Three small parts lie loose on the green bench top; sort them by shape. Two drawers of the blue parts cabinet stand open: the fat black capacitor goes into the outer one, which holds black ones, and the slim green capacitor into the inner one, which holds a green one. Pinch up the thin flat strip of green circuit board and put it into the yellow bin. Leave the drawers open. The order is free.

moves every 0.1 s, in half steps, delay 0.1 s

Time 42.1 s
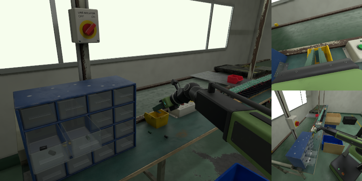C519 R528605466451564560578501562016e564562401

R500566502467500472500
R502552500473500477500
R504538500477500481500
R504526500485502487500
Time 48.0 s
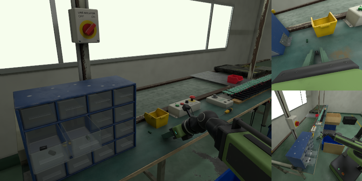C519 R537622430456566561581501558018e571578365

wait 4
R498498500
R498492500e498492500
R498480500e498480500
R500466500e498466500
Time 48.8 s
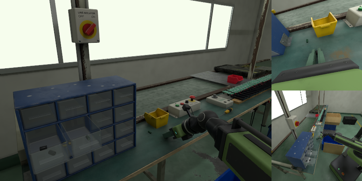C519 R537622430456566561581501558010e571578364

R500452500e500454498
R500442500e500446498
R500430500e502440494
R500426500e502440494
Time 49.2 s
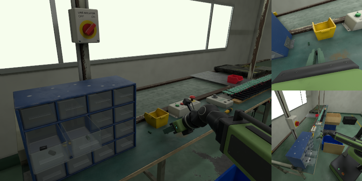C519 R537614430456566561581500558010e571572364

R500426500e502440494
R500428500e502440496
R500432500e500440498
R500434500e500440498
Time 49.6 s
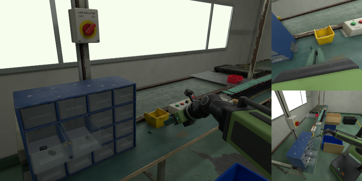C519 R537603430455564562581501558010e571562364

R500434500e500440500
R500434500e500440500
R500430500e500440498
R500432500e500440498
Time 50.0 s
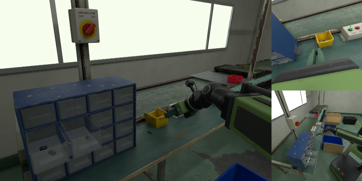C519 R537593430455564562581501558010e571552364

R500432500e500440498
R500432500e500440498
R500434500e498440500
R500434500e498440500
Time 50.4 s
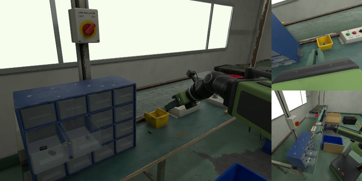C519 R537583430455564562581501558010e571542364

R498434500e498440500
R498432500e498440498
R498434500e498440498
R500436500e498440500
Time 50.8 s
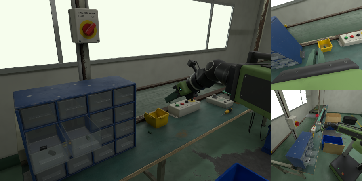C519 R537573430455564562581500558010e571532364

R500444500e496440504
R500454500e496448504
R500468500e496464502
hold
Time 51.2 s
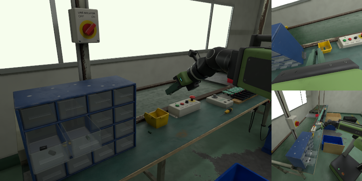C519 R537565430456565561581500558010e571522364

hold
hold
R496500500
R483502489500494498500
R465506476498488498500
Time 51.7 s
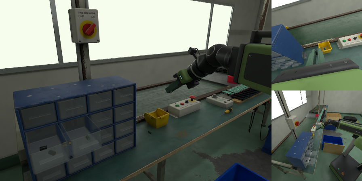C519 R537564430456566561581500558010e571520364

R442508459498478496500
R423510446496470496500
R406512431496462494500
R396512419496456494500
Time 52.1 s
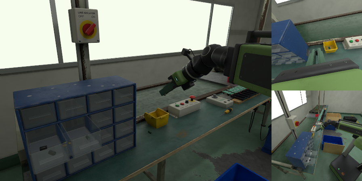C519 R528565424451567555574499567010e567520363

R393510409496452496500
R393510405496450496500
R395506399496450498500
R399504397496450500500
